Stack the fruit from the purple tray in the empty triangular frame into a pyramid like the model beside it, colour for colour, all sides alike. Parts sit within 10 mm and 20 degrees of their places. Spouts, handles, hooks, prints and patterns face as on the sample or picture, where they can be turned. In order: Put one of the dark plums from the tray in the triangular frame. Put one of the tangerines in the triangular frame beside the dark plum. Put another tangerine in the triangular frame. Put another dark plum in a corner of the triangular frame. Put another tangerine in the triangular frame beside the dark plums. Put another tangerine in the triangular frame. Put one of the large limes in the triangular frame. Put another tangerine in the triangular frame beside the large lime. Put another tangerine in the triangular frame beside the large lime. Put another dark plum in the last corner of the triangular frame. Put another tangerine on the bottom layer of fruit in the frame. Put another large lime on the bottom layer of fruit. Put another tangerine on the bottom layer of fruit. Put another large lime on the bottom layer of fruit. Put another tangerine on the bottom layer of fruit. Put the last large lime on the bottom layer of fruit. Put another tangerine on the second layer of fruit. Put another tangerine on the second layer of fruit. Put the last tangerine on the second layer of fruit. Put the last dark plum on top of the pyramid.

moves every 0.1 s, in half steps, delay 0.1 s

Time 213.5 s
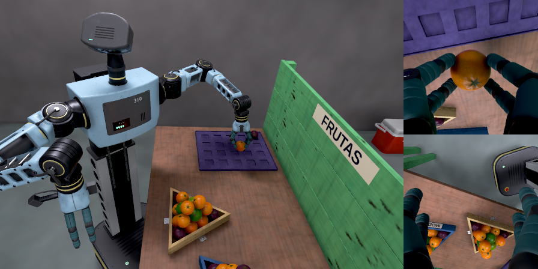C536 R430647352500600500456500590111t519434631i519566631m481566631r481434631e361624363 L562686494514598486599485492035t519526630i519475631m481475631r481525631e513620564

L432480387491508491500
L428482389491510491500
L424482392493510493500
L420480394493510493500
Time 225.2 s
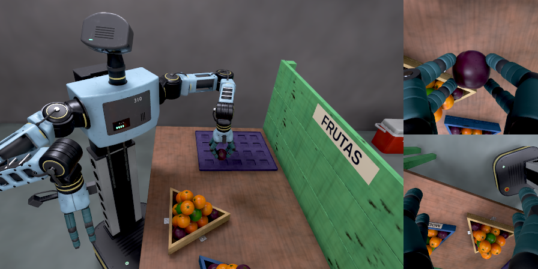C536 R430647352500600500456500590111t519434631i519566631m481566631r481434631e361625363 L533672458506600503600493506034t519525631i519475631m481475631r481525631e538619532

L430474391497502508500
L430476391495500506500
L430478391495500506500
L430482389495500506500
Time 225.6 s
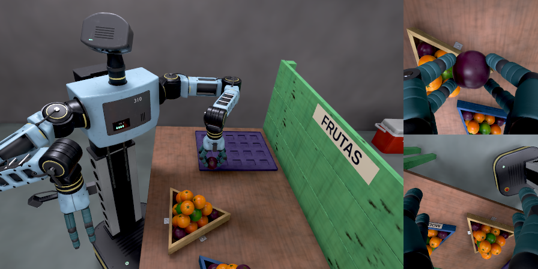C536 R430647352500600500456500590111t519434631i519566631m481566631r481434631e361625363 L519667436503600502600497506034t519525631i519475631m481475631r481525631e542618510

L430488389
L432500391496502504500
L439526404
L449554421
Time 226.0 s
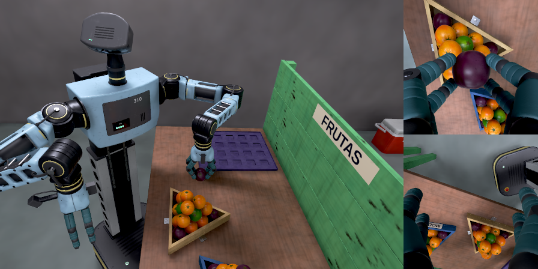C536 R430648352500600500456500590111t519434631i519566631m481566631r481434631e361625363 L509668418501600501600499505034t519525631i519475631m481475631r481525631e540618488

L468572453498500502500e481526448
L486574479e490524477
L496560498
L500544504
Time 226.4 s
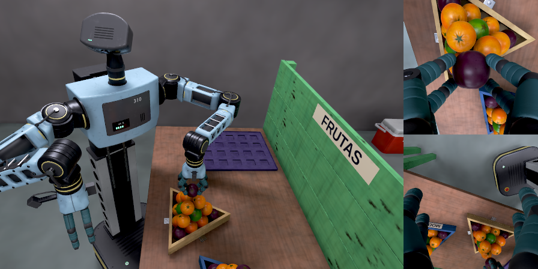C536 R430648352500600500456500590111t519434631i519566631m481566631r481434631e361625363 L504680412500600501600500505034t519525631i519475631m481475631r481525631e537623481

L502522504
L502510504i501508498m501509497r501491497
L500502504
hold
